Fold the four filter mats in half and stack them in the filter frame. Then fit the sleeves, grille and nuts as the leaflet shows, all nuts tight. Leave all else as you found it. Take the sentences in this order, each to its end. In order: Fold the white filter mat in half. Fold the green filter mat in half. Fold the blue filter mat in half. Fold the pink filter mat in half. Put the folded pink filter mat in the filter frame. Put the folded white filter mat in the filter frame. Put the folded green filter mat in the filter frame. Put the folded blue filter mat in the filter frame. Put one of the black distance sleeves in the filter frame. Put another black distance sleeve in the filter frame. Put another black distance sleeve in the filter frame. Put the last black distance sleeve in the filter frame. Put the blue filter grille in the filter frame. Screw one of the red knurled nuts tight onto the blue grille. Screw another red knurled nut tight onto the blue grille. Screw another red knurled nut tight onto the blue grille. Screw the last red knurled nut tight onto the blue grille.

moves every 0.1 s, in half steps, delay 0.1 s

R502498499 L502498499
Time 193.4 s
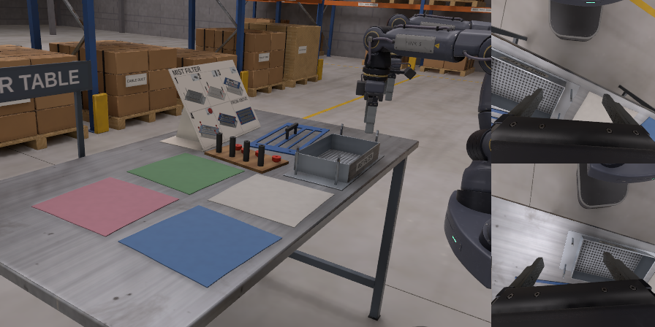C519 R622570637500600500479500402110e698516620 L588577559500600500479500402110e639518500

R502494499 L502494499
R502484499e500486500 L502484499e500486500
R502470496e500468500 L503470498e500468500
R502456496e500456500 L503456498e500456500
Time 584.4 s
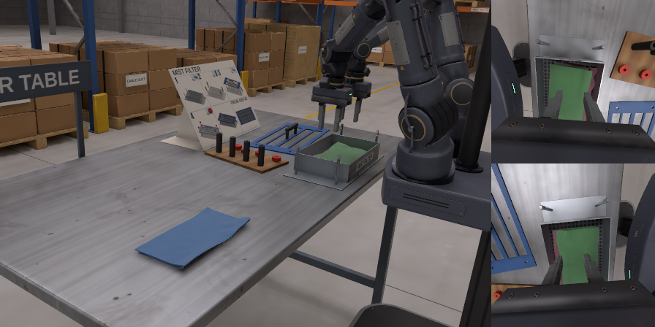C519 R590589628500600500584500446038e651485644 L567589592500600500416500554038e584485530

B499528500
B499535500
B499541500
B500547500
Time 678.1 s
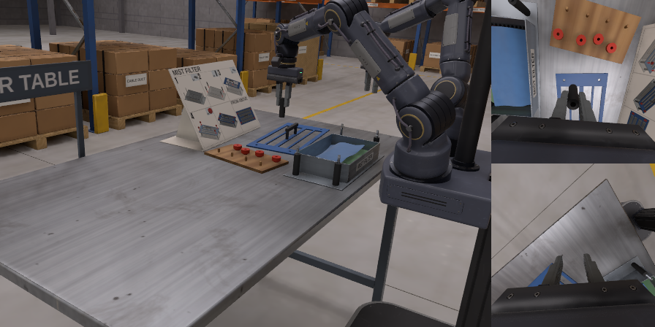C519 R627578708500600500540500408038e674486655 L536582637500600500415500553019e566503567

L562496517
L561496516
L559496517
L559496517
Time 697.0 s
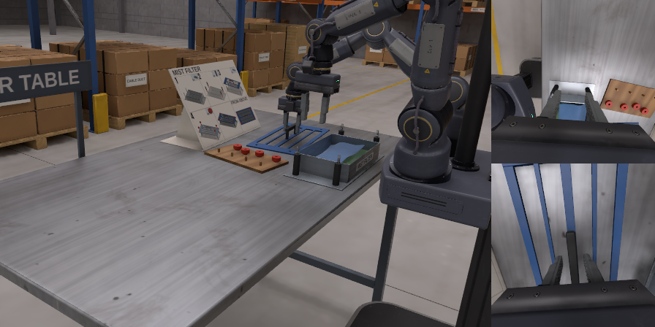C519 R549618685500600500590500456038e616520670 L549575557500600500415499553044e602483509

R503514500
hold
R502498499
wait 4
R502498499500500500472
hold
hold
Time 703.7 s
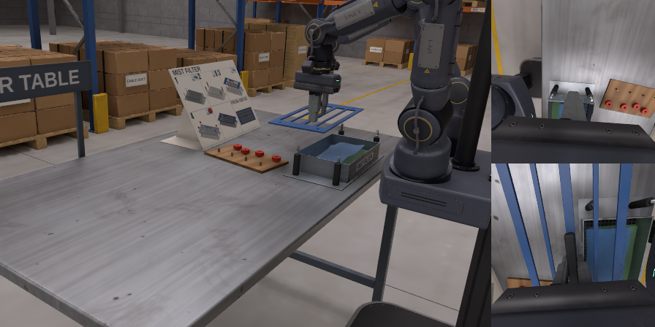C519 R568587640501600500587500450014e636491651 L549575557500600500415500553000e602483509

R523498446
R523498446500502500500
R523498449
R523498451
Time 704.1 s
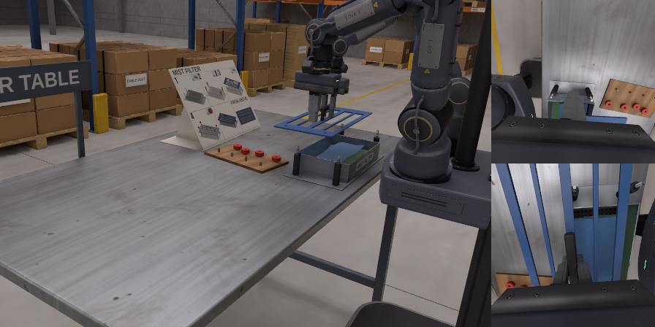C519 R573588629500600500586500449014e638489647 L549575557500600500415500553000e602483509

R523498451
R520498454500502500500
R519500457
R517502464
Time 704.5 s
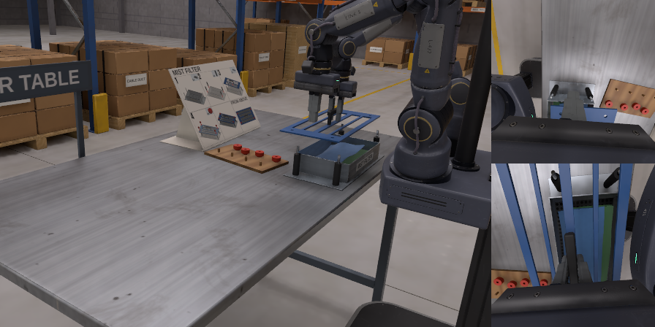C519 R577588619501600500585500448014e638488644 L549575557500600500415500553000e602483509

R516502469
R513500474
R511500479500502500500
R509502483
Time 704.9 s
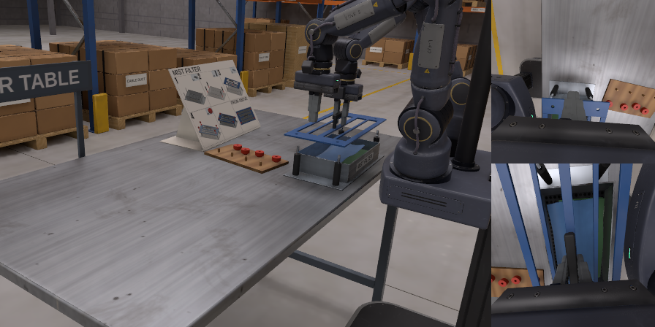C519 R580589612501600500585500448014e638487641 L549575557500600500415500553000e602483509

R507502487
R505500491
R503500495
R503506498
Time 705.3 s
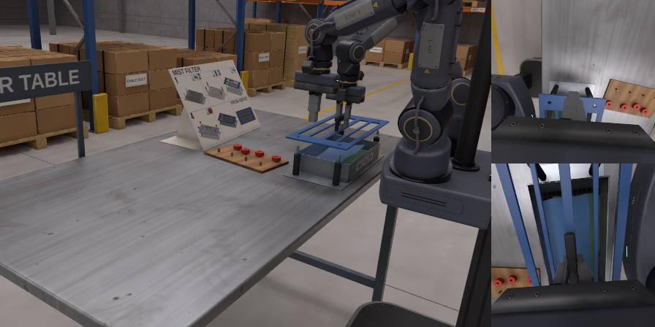C519 R581590609501600500585500447014e637487640 L549575557500600500415500553000e602483509

R503510500
hold
R503500500
hold
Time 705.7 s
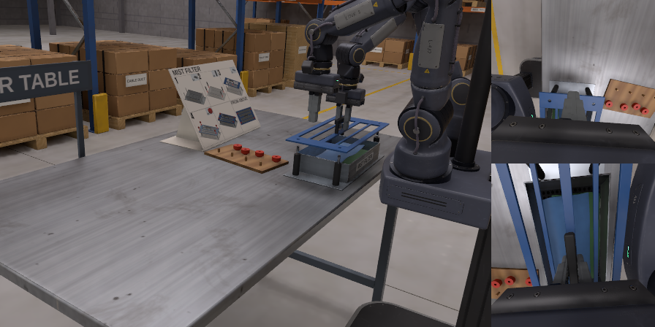C519 R581592609501600500585500447014e636488640 L549575557500600500415500553000e602483509

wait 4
L504498502
hold
hold
hold
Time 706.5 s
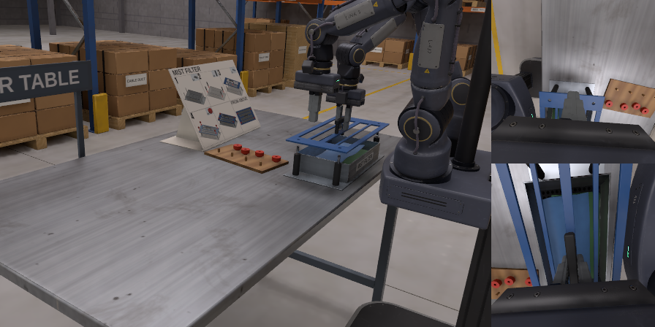C519 R581592609501600500585500447014e636488640 L549575557500600500415500553000e602483509

R503500500
R504506502
R504510502
R504508502
R503504500
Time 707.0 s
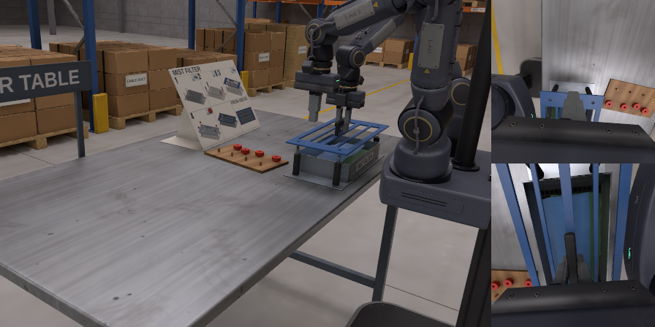C519 R581594609501600500585499447014e635488640 L549575557500600500415500553000e602483509

R503502500
hold
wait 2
R502498499
R502500499
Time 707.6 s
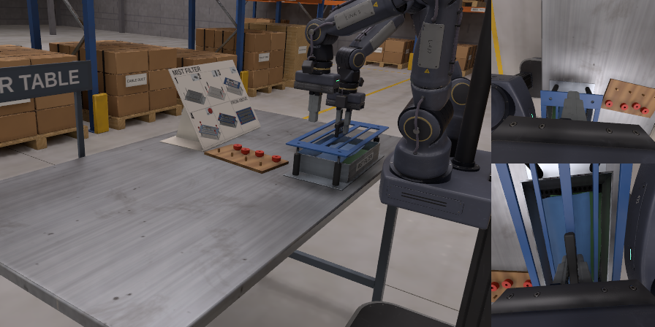C519 R581595609501600500585500447014e635488639 L549575557500600500415500553000e602483509

R502502499
R503504500
R503504500
R503504500
